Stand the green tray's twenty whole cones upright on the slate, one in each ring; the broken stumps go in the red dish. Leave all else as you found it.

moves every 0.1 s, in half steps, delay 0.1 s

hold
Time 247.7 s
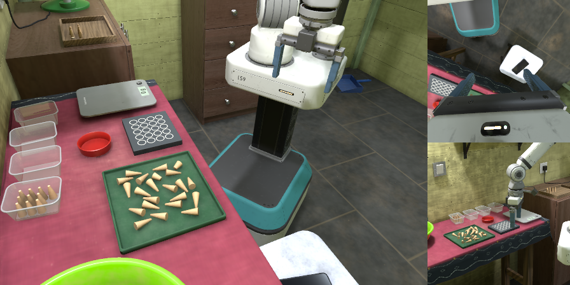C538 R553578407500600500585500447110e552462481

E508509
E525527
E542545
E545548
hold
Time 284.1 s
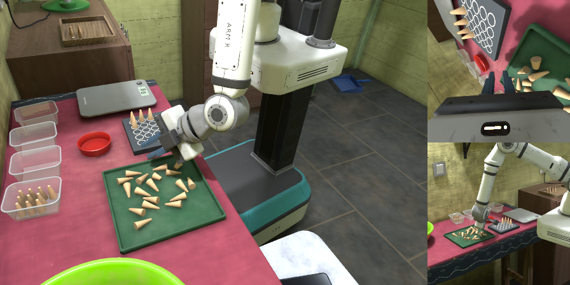C538 R467614384427564523545571445018e517490408

R500504429425566520500
R500504429425566520500
R499506433426568519500
R500510442429564518500
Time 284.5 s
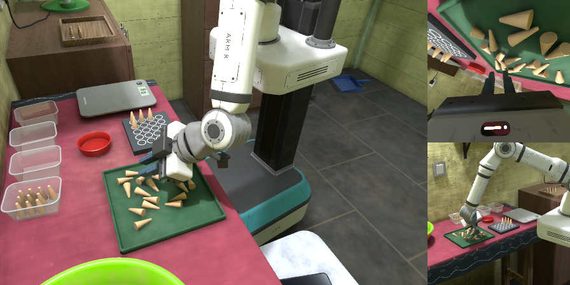C538 R467615370428565523501534406018e518496404

R499510457446550514500
R501508474467534508500
R501506490485516503500
hold
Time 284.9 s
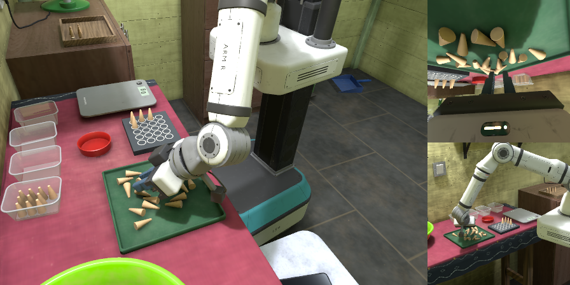C538 R467616362430567524468501405018e518501402

R500500500499500502500
R500498500
hold
hold
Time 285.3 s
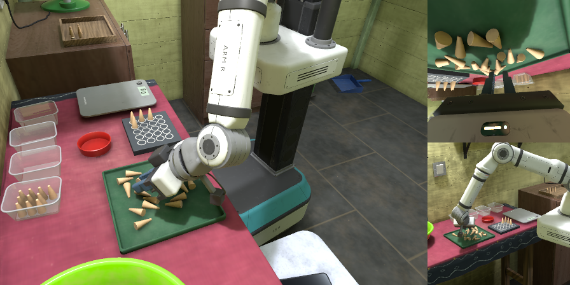C538 R467617362430567524467500405018e518502402

hold
R500508500
R500516500501498498500
R500522500
R499522502
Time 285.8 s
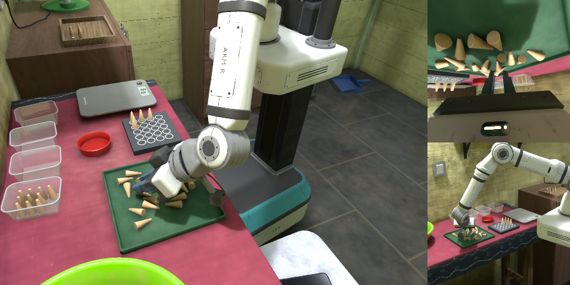C538 R467618362430567524468500405018e518503401

R499516502
R500510500
hold
R500504500499500502492
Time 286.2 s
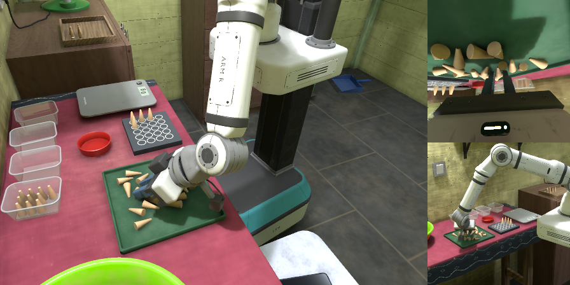C538 R466621362430567524468501405018e518505400

hold
hold
hold
R500496500500500500497
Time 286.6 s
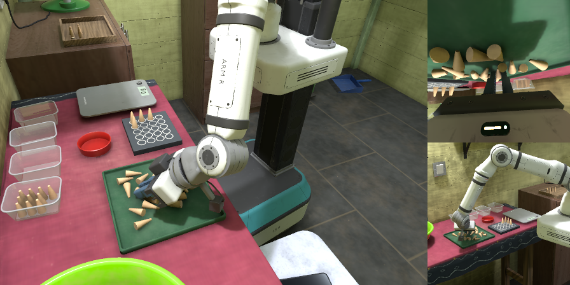C538 R466622362430567523468500405012e518506400

R500486500
R502476501503498500500
R502474504508492497500
R501478508518482494500
